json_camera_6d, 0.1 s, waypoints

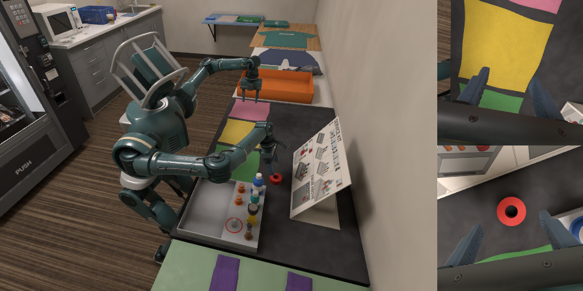R 254 93 1085, 33 79 52, -37 61 -70, 84. L 175 -254 1324, 1 77 63, 97 14 -19, 60. Base. Camera 863, -2 -77 -64
{"right": {"position": [0.254, 0.093, 1.085], "rotation": [0.870, -0.039, -0.491, -0.368, 0.611, -0.701], "gripper": 0.084}, "left": {"position": [0.175, -0.254, 1.324], "rotation": [0.230, -0.618, 0.752, 0.973, 0.137, -0.185], "gripper": 0.060}, "base": [0.000, 0.000, 0.000]}

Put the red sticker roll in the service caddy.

{"right": {"position": [0.257, 0.106, 1.090], "rotation": [0.870, -0.040, -0.492, -0.368, 0.612, -0.700], "gripper": 0.084}, "left": {"position": [0.175, -0.254, 1.325], "rotation": [0.226, -0.615, 0.756, 0.974, 0.134, -0.183], "gripper": 0.060}, "base": [0.000, 0.000, 0.000]}
